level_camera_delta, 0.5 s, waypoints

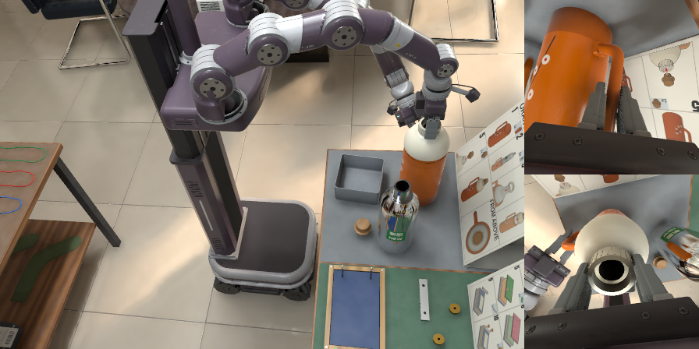R 319 1034 913, 1 100 -1, -17 -1 -99, 56. L 349 1213 1009, 34 62 -70, 90 1 44, 19. Base. Camera 1344, -11 79 61, 99 13 0

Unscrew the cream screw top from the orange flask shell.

R499479500500501499485 L500500500500500500488 B500500500
